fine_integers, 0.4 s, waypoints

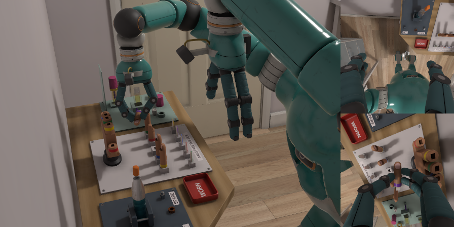R 519 -215 920, 2 13 -99, 96 -27 -2, 11, tips 0 -13 145, 12 16 146, -12 15 146. L 417 140 1098, 0 0 -100, 0 -100 0, 126, tips 0 75 145, 12 -74 147, -12 -74 147. Base. Camera 668 794 1484, -20 -85 -49, -97 25 -5
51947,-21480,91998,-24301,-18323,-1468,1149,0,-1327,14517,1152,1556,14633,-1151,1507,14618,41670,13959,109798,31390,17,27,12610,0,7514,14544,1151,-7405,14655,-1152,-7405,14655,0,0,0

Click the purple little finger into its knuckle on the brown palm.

51793,-21393,97650,-24298,-18331,-1456,0,0,-38,13945,1152,622,14302,-1152,515,14263,41443,13920,114949,31361,23,149,12610,0,7514,14544,1152,-7405,14655,-1151,-7405,14655,-2,-7,0
